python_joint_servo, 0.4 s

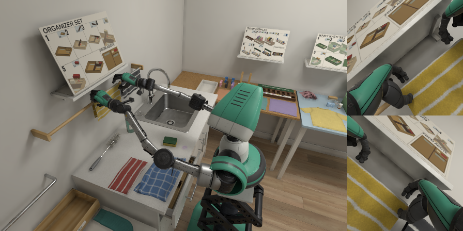R joints 109 15 -68 46 -150 30 -141, 823 -103 552, 83 7 -55, 54 14 83, 35, tips 15 22 124, 24 72 125, 6 72 125, -10 40 66, -21 39 60. L joints 104 11 -56 43 27 -32 30, 827 99 548, 83 -7 -56, -55 14 -82, 37, tips 15 -20 124, 24 -73 125, 6 -73 125, -10 -41 66, -21 -39 60. Torso joints 229. Base. Camera 61 847 1164, 29 -75 -59, -93 -37 1
right.servo_j([1.895, 0.268, -1.183, 0.803, -2.610, 0.529, -2.460])
right.gripper.move(0.035)
right.move_thumb(0.015, 0.022, 0.124)
right.move_index(0.024, 0.072, 0.125)
right.move_middle(0.006, 0.072, 0.125)
right.move_ring(-0.010, 0.040, 0.066)
right.move_little(-0.021, 0.039, 0.060)
left.servo_j([1.824, 0.200, -0.972, 0.759, 0.463, -0.559, 0.527])
left.gripper.move(0.037)
left.move_thumb(0.015, -0.020, 0.124)
left.move_index(0.024, -0.073, 0.125)
left.move_middle(0.006, -0.073, 0.125)
left.move_ring(-0.010, -0.041, 0.066)
left.move_little(-0.021, -0.039, 0.060)
torso.move(0.229)
base.move(0.000, 0.000, 0.000)

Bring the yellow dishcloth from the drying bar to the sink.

right.servo_j([1.895, 0.255, -1.185, 0.773, -2.607, 0.511, -2.465])
right.move_middle(0.006, 0.073, 0.125)
right.move_ring(-0.010, 0.041, 0.065)
left.servo_j([1.826, 0.187, -0.973, 0.730, 0.462, -0.541, 0.522])
left.move_index(0.024, -0.072, 0.125)
left.move_ring(-0.010, -0.041, 0.067)
left.move_little(-0.021, -0.039, 0.059)
